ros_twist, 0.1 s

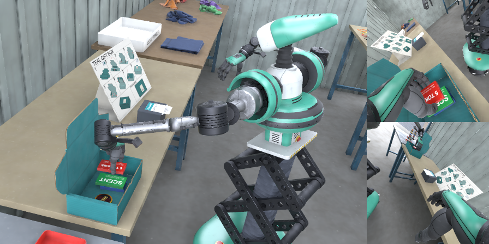R 422 -220 950, 4 17 -98, 26 95 18, 86, tips 15 -4 125, 21 97 126, 4 97 126, -12 98 121, -27 98 106. L 282 656 893, 0 -2 -100, -55 84 -2, 45, tips 15 -13 124, 21 -73 125, 4 -73 125, -12 -73 122, -28 -90 109. Base. Camera -493 1342 1683, 52 -69 -50, -75 -65 12

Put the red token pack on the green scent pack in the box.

right_twist: {linear: {x: 0.000, y: 0.000, z: 0.000}, angular: {x: 0.00, y: 0.00, z: 0.00}}
right_gripper: {position: 0.087}
right_thumb: {thumb_x: 0.000, thumb_y: 0.000, thumb_z: 0.000}
right_index: {index_x: 0.000, index_y: 0.000, index_z: 0.000}
right_middle: {middle_x: 0.000, middle_y: 0.000, middle_z: 0.000}
right_ring: {ring_x: 0.000, ring_y: 0.000, ring_z: 0.000}
right_little: {little_x: 0.000, little_y: 0.000, little_z: 0.000}
left_twist: {linear: {x: 0.004, y: 0.010, z: -0.161}, angular: {x: 0.00, y: 0.01, z: -0.09}}
left_gripper: {position: 0.031}
left_thumb: {thumb_x: 0.000, thumb_y: 0.000, thumb_z: 0.000}
left_index: {index_x: 0.000, index_y: 0.000, index_z: 0.000}
left_middle: {middle_x: 0.000, middle_y: 0.000, middle_z: 0.000}
left_ring: {ring_x: 0.000, ring_y: 0.000, ring_z: 0.000}
left_little: {little_x: 0.000, little_y: 0.000, little_z: 0.000}
cmd_vel: {linear: {x: 0.000, y: 0.000}, angular: {z: 0.00}}
